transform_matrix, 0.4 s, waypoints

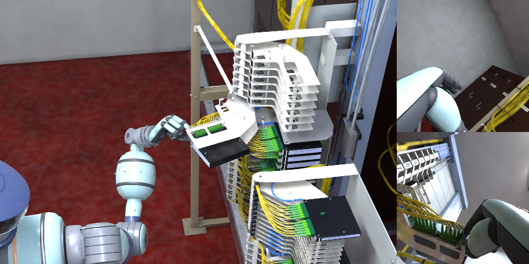R 426 -504 1055, -72 -69 -3, -2 -2 100, 0, tips 15 45 123, 16 62 124, 6 45 63, -10 43 56. L 514 113 1167, 21 -98 5, -96 -22 -20, 96, tips 15 12 123, 21 -106 124, 4 -106 125, -13 -107 122. Camera -992 -296 2306, 75 -12 -65, -15 -99 1
right matrix: 0.690 -0.019 -0.723 0.426 -0.724 -0.024 -0.690 -0.504 -0.004 1.000 -0.030 1.055; gripper: 0.000; thumb: 0.015 0.045 0.123; index: 0.016 0.062 0.124; middle: 0.006 0.045 0.063; ring: -0.010 0.043 0.056
left matrix: -0.203 -0.956 0.212 0.514 0.003 -0.217 -0.976 0.113 0.979 -0.198 0.047 1.167; gripper: 0.096; thumb: 0.015 0.012 0.123; index: 0.021 -0.106 0.124; middle: 0.004 -0.106 0.125; ring: -0.013 -0.107 0.122

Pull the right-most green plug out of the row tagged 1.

right matrix: 0.673 -0.017 -0.739 0.432 -0.740 -0.023 -0.673 -0.499 -0.005 1.000 -0.028 1.056; thumb: 0.024 0.089 0.090; index: 0.026 0.017 0.094
left matrix: -0.204 -0.956 0.212 0.513 0.003 -0.217 -0.976 0.113 0.979 -0.199 0.047 1.167
